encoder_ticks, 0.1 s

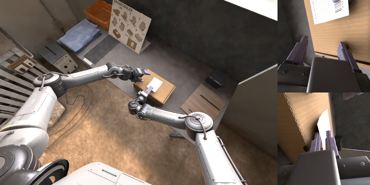R joints 59 -3 -122 72 19 -94 20, 532 40 905, 90 -28 -34, 32 -10 94, 13. L joints 54 41 -78 87 -28 -14 -22, 606 111 922, 50 -50 -71, -50 50 -70, 70. Torso joints 518. Base. Camera 213 19 1625, 34 12 -93, 34 -94 0
2718,2014,658,2871,2263,975,2278,13,2657,2513,1158,3034,1727,1886,1792,70,518,0,0,2048

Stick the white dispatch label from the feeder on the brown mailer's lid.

2720,2013,652,2886,2265,960,2281,13,2652,2512,1156,3030,1735,1887,1787,71,518,0,0,2048
